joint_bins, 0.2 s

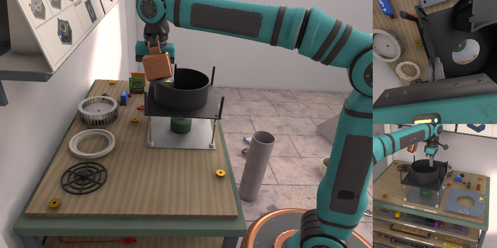R joints 17 3 87 0 90 -113, 663 -180 185, 1 0 -100, -99 -11 -1, 3. Camera 529 585 560, 3 -83 -56, -99 -8 7

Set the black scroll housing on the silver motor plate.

129 128 129 128 127 127 0
